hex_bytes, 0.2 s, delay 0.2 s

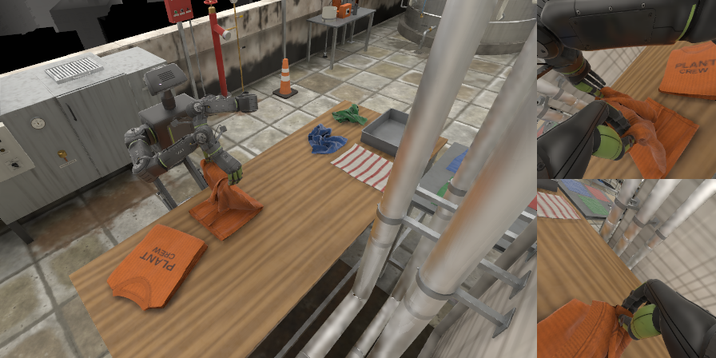R -174 837 900, -1 100 0, 88 1 -47, 1, tips 17 41 123, 21 58 126, 4 56 125, -13 53 122, -28 53 110. L -305 837 1033, 0 100 0, -46 0 89, 1, tips 16 -42 123, 20 -60 126, 4 -57 125, -13 -53 122, -28 -55 110. Base. Camera 1113, -3 68 73, 100 4 0

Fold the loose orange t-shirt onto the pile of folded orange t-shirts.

90B85F736800800800FFF8008008008008008008008008008008008008008008006F785C73C800800800FFF800800800800800800800800800800800800800800800800800800
